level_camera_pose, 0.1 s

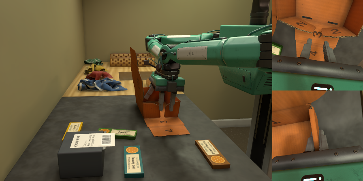R 52 348 1088, -52 85 -8, -15 0 99, 9. L 118 315 840, -6 100 -1, 99 6 16, 30. Base. Camera 382, 0 28 96, 100 0 0
R513587522448585492485500599009 L530579460494600499599506516030 B500500500

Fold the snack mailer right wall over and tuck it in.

R513588522448585492485500599008 L529579460
